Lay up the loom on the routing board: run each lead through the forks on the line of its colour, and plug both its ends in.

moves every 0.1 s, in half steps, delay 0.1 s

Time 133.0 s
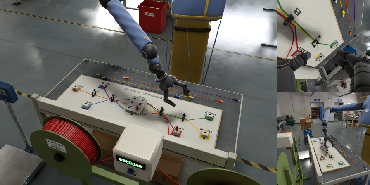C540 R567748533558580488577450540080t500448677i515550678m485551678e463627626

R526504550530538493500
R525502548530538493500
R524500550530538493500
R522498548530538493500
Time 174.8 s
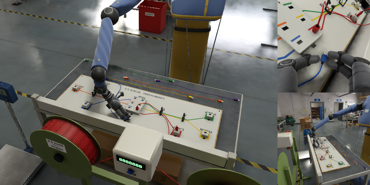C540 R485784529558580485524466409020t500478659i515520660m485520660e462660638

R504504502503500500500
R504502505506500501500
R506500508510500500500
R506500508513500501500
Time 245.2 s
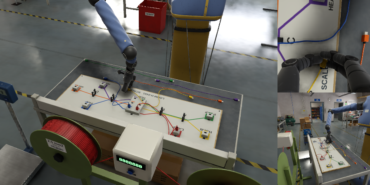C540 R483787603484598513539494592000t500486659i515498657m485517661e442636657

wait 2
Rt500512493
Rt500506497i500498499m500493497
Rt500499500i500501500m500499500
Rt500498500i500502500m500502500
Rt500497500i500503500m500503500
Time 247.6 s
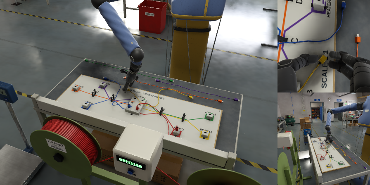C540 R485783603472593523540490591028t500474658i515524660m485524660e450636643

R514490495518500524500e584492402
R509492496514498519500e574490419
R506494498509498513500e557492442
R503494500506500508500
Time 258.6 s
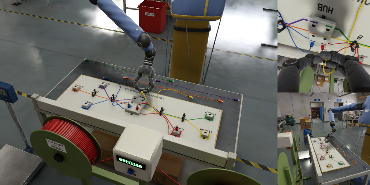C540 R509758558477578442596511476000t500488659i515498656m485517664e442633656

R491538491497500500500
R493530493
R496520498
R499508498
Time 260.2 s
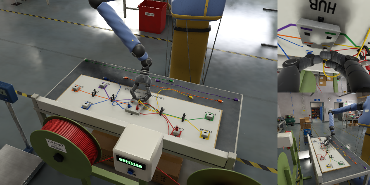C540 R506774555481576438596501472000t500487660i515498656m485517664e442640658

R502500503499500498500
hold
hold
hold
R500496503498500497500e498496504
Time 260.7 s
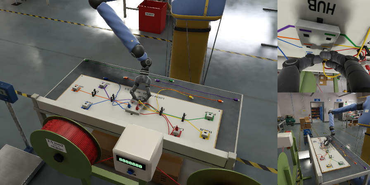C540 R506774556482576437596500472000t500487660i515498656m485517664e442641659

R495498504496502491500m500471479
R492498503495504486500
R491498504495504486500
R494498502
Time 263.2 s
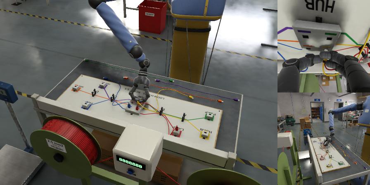C540 R505776555482575436595496469000t500487660i515498657m485516664e441641660

R505500504494486512500
R506500505494486512500t500518490m500470477e504498492
R509502506492500513500
R511502505491512511500
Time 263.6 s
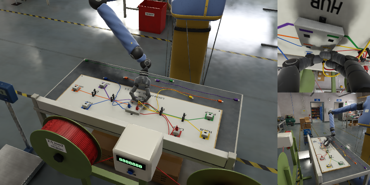C540 R506776555481570432597503476000t500487661i515498657m485516663e442641659

R509504506492506506500
R506502505494494502500e501510504
R504502505497492502500e497508510
hold
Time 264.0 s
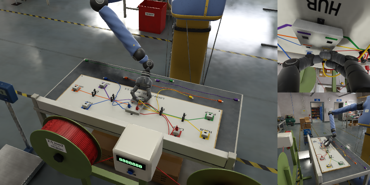C540 R506776556476566429596506474000t500487661i515498657m485516663e444644657

hold
R506500505496502501500e503512500
R508502511490502503500e504524505
R508502514488498501500e501524509
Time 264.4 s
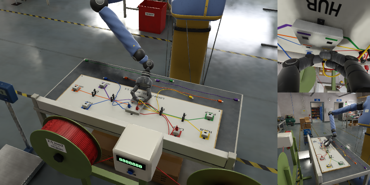C540 R507776556475564427596507473000t500487661i515498657m485516663e444645657

R505502514489496498500e499520513
R506502508495502504500e504528509
R508502504503510510500e509540509
R506500498504506505500e500526517
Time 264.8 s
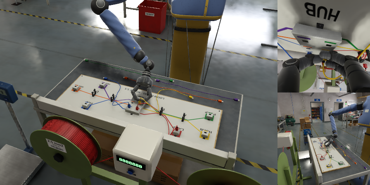C540 R507776558473560424596507472000t500486661i515497657m485516663e444650659

R499498496504496495500
hold
hold
R501498502t500517490i500495495m500472479
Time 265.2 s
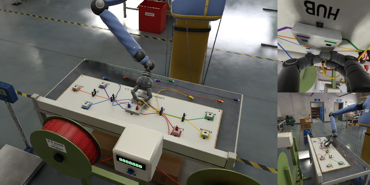C540 R507777557474562426596507472000t500486661i515497657m485516663e443653662

Rt500518489i500493494m500471478
hold
R503498500505500496500
R502496499511500495500
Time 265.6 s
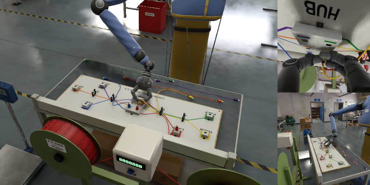C540 R507777557474562426596507473000t500486661i515497657m485516662e443653663

R503496500517500493500
R502498503521500492500
R502498503523500491500
R500498500525500490500
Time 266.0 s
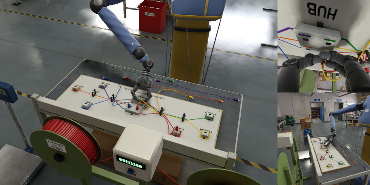C540 R507777557478572435596505473000t500486661i515497657m485516662e441651666

R500500497523498491500
R499502498520496493500
R500506500511500495500
R500510500499506496500
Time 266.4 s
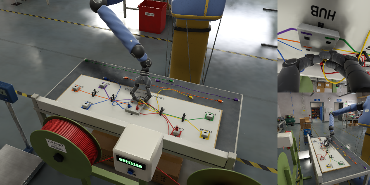C540 R507777557484582445597503475000t500486661i515497657m485516662e441650664

R501512502497504500500
R500514500506496505500
R502514499
R502516499500500500500t500519489m500472481
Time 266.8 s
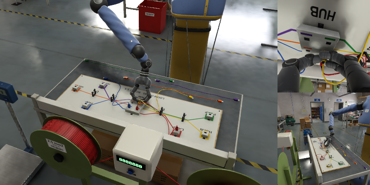C540 R507778557483583446597504475000t500486661i515497656m485515661e442650663

Rt500523483m500476488
R500510500
hold
hold
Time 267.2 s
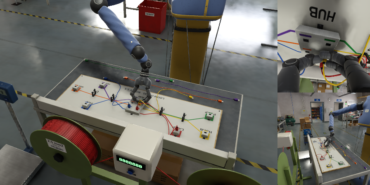C540 R507779557483582446597503474000t500486661i515497656m485516662e442651664

R503502500500500500500
R504496502t500517489i500495496m500481491
Rt500506497i500498499m500493498
R504496499t500499500i500501500m500500499
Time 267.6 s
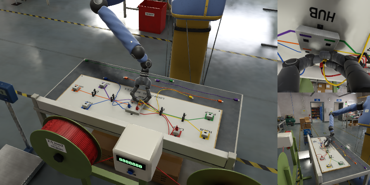C540 R507778557483582446597503474000t500486661i515497657m485516663e442651664

Rt500497500i500502500m500502500e501496494
Rt500496500i500504500m500504500
Rt500495500i500505500m500505500
Rt500490499i500514501m500510499
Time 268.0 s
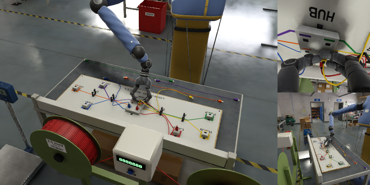C540 R507778557483582446597503474003t500483661i515500657m485518662e442650663

Rt500493498i500519502m500505498
Rt500497498i500517503m500500498
hold
hold
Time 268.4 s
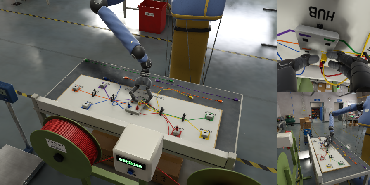C540 R507778557483582446597503474022t500476659i515517659m485523660e442650663

Ri500502501
hold
Ri500501500
Ri500501500
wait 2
R503492508t500497500i500503500m500503500
R505482514
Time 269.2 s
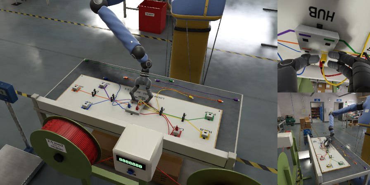C540 R507778557483582446597503474022t500477659i515521660m485522660e442650663

R510468525t500498500i500503500
R516454535499500498500m500501500
R526444543495502494500
R536440546493504487500e477476539
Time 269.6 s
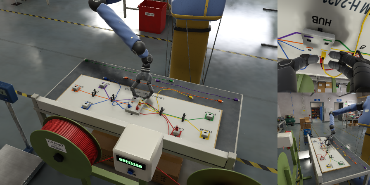C540 R510771563484582445597501474027t500475659i515524660m485524660e440648667

R542444541490504475500
R547452530485504466500
R551462522481504457500
R552470514479506451500
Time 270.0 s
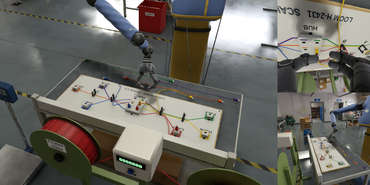C540 R519760571498579438594480471027t500475659i515524660m485524660e434644678

R550474511480506448500
R551478510480506448500e490512554
R551484510484508447500e494514539
R550494511488508447500e498520528
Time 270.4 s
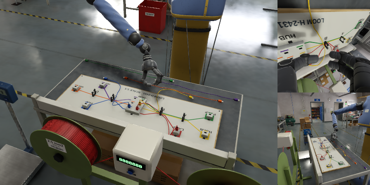C540 R531755573521566428577444471027t500475659i515524660m485524660e431646691

R549504509495508445500
R549508509499508444500
R549512509507510445500
R549512509511510447500
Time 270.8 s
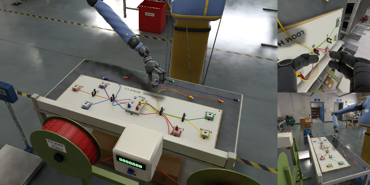C540 R542755574540553425547418467027t500475659i515524660m485524660e432651694

R551510510515510449500
R553512508519510451500e512526486
R556510509525510452500e513522481
R554510510530510456500
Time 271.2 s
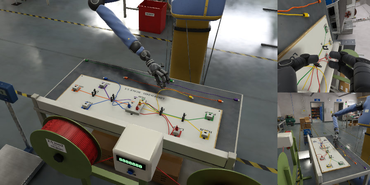C540 R553758576553545428510413453027t500475659i515524660m485524660e434657693

R556510509533512461500
R556510509536512464500
R559508509539514469500
R560510511543514474500e514510465
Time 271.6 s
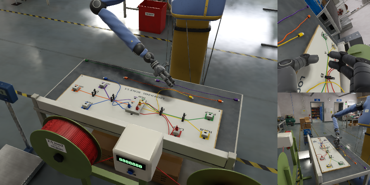C540 R563760578560546434484426434027t500475659i515524660m485524660e437662688

R563514509546516482500e518510453
R570522508547518490500e527516441
R580534511547520500500e539526425
R587542511546520509500e554530407
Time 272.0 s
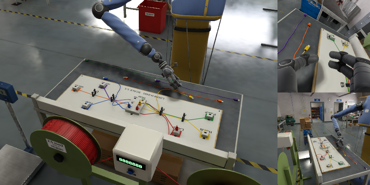C540 R579766580559560445463459416027t500475659i515524660m485524660e442666678

R585554512542520514500e566536397
R577556511536518516500e574534397
R559554509528512514500e564530419
R539544506518508511500e549522445
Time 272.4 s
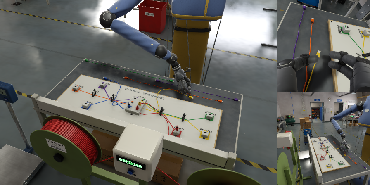C540 R596779582546578458454481414027t500475659i515524660m485524660e455675658

R521530505509504506500
R507518503
R502508503
R501502502501500502500
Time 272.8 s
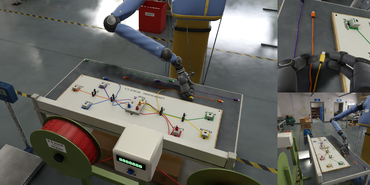C540 R599785583543582461452484414027t500475659i515524660m485524660e463679651

R503498500
hold
hold
hold
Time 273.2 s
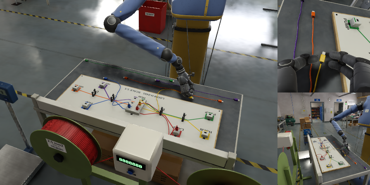C540 R600785583542582462452484414027t500475659i515524660m485524660e463679650

R502500503500498500500t500501500i500499500m500499500
R505504504500496500500t500504499i500497499m500497499
R507508503499496498500t500501500i500499500m500499500
R506508501t500504499i500497499m500497499
R501508502t500500501i500499500m500499500
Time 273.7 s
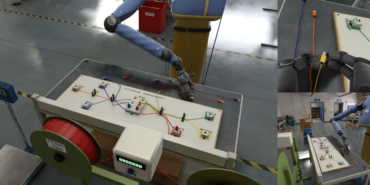C540 R600787583543582462454485413023t500477658i515523660m485523660e463679651

R501508502t500501499
R502508503t500500501i500499500m500499500
R504508502t500501499
R501510502t500504498i500496499m500496499
